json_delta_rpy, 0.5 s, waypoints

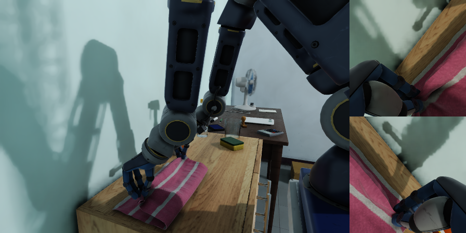R 628 -278 62, 0 0 -100, 100 1 0, 0, tips 13 32 105, 19 41 105, 4 42 106, -11 38 102. L 626 -38 63, 0 0 -100, -100 -1 0, 0, tips 11 -30 104, 18 -38 104, 4 -39 105, -11 -38 102. Camera 348 343 352, 43 -88 -22, -90 -44 0

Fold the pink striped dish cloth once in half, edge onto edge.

{"right": {"position": {"x": 50.5, "y": -1.1, "z": -39.4}, "rotation": {"roll": -0.5, "pitch": -0.1, "yaw": -1.2}, "thumb": {"thumb_x": 2.5, "thumb_y": 26.2, "thumb_z": -11.7}, "index": {"index_x": -3.4, "index_y": -12.7, "index_z": -6.2}, "middle": {"middle_x": 0.2, "middle_y": -7.6, "middle_z": -4.0}, "ring": {"ring_x": 0.1, "ring_y": -0.3, "ring_z": -0.3}}, "left": {"position": {"x": 55.1, "y": -0.2, "z": -39.3}, "rotation": {"roll": -0.1, "pitch": -0.3, "yaw": -1.3}, "thumb": {"thumb_x": 3.7, "thumb_y": -20.5, "thumb_z": -8.8}, "index": {"index_x": -2.8, "index_y": 11.9, "index_z": -5.4}, "middle": {"middle_x": -0.3, "middle_y": 6.6, "middle_z": -4.3}, "ring": {"ring_x": 0.0, "ring_y": -0.4, "ring_z": -0.3}}}
